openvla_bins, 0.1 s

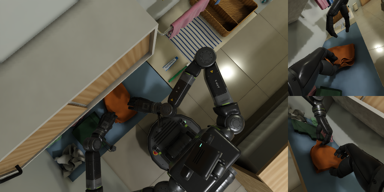R -48 68 1079, -37 4 93, -91 -24 -35, 50, tips 15 14 125, 21 79 125, 4 79 125, -13 80 122, -28 81 110. L -179 138 1116, 10 -8 99, -44 89 12, 0, tips 17 -46 121, 22 -60 126, 4 -59 125, -13 -54 122, -28 -55 110. Base. Camera 1179, 0 -12 -99

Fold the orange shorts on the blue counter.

128 128 128 128 128 128 133 128 128 128 128 128 128 128 128 128 128 128 128 128 128 128 127 127 123 129 127 124 0 128 128 128 128 128 128 128 128 128 128 128 128 128 128 128 128 128 128
